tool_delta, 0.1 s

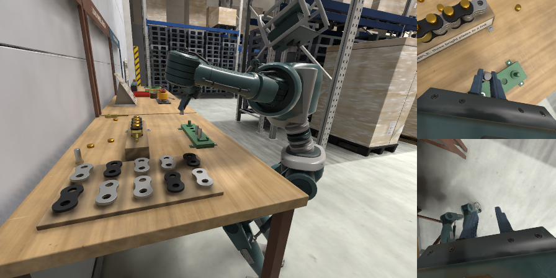R 311 141 1374, -1 100 0, 63 0 78, 38. L -119 162 892, -46 86 20, 40 0 92, 16. Base. Camera 307, 1 33 94, 100 -4 0

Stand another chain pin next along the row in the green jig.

R500500500 L468531502505499490484 B500500500
